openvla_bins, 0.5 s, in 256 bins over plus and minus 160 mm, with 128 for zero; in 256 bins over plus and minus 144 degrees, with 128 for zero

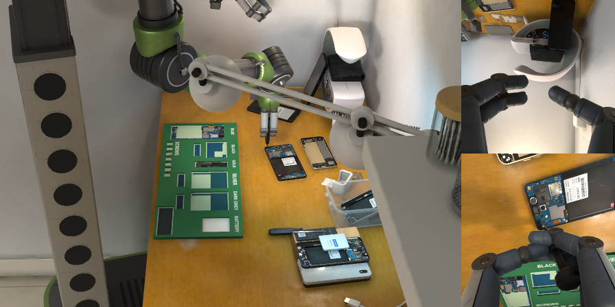R 92 -51 1795, -1 83 56, 3 56 -83, 0, tips 0 4 125, 12 -2 128, -12 3 128. L 95 -357 1783, 76 57 31, 8 -55 83, 24, tips 0 21 130, 12 -20 130, -12 -20 130. Base. Camera 1054, 0 -81 -58

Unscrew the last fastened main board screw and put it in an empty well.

122 131 122 128 82 95 0 128 128 128 128 128 128 128 128 128 128 128 128 128 128 128 48 128 128 128 128 128 128 128 128 128 128 128 128
